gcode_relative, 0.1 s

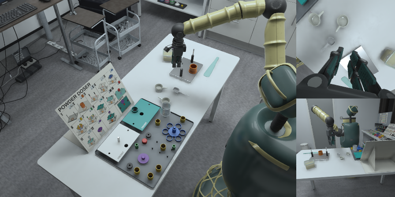R 676 -293 176, 0 -1 -100, 60 -80 1, 24. Base. Camera 160 798 1185, 37 -55 -75, -84 -55 -1

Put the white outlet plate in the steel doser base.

G91 G1 X0.9 Y23.7 Z-2.6 A0.1 B0.0 C-1.3 S23.9
